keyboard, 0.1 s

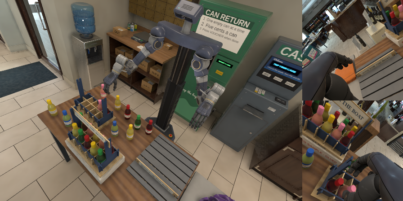R -187 724 839, -1 100 -2, -63 -2 -78, 39, tips 15 20 124, 24 74 126, 7 74 126, -10 41 65, -21 39 59. L 376 666 580, -15 97 -19, 59 24 77, 96, tips 15 12 123, 21 -106 124, 4 -106 125, -13 -107 122, -28 -104 102. Base. Camera 1013, 11 67 73, 99 -15 0

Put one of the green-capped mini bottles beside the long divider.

R> d23 r1 s7 x1 ring 0 -1 1
